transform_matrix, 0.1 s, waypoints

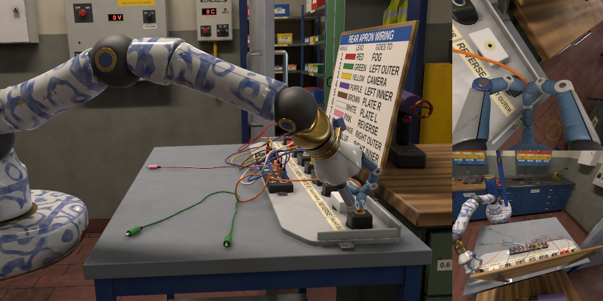R 808 -91 927, 61 32 -73, 50 -87 3, 2, tips 0 -13 132, 2 2 131, -9 5 130. Base. Camera 519 -863 1203, 3 97 -22, 100 -4 -3
matrix: 0.620 0.497 0.607 0.808 0.382 -0.867 0.320 -0.091 0.685 0.034 -0.728 0.927; gripper: 0.002; thumb: 0.000 -0.013 0.132; index: 0.002 0.002 0.131; middle: -0.009 0.005 0.130
base: 0.000 0.000 0.000

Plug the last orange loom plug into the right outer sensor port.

matrix: 0.625 0.497 0.602 0.812 0.383 -0.867 0.319 -0.090 0.681 0.031 -0.732 0.912; gripper: 0.000; thumb: 0.000 -0.003 0.126; index: -0.011 -0.006 0.121; middle: 0.000 0.000 0.123
base: 0.000 -0.001 0.000
